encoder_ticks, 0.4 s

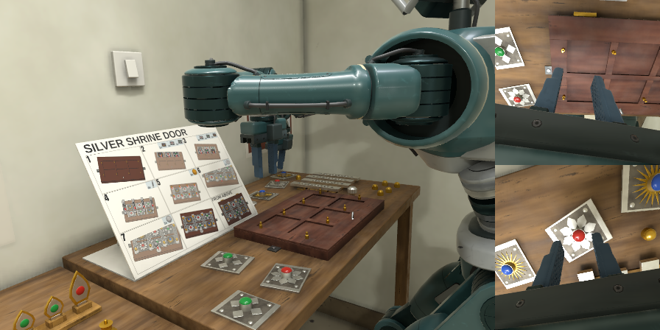R joints 86 33 -97 60 -93 72 -151, 629 -266 70, 17 -1 -99, -2 -100 1, 37. L joints 91 41 -86 114 -87 93 -116, 401 133 163, 0 -1 -100, -18 -98 1, 38. Torso joints 348. Base. Camera -88 834 359, 60 -77 -21, -80 -60 -5
3030,2420,945,2727,986,2872,332,37,3087,2512,1068,3350,1057,3111,724,38,348,0,0,2048

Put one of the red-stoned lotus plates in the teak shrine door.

3026,2421,945,2727,982,2861,333,37,3037,2694,1027,3400,997,3053,534,38,350,0,0,2048
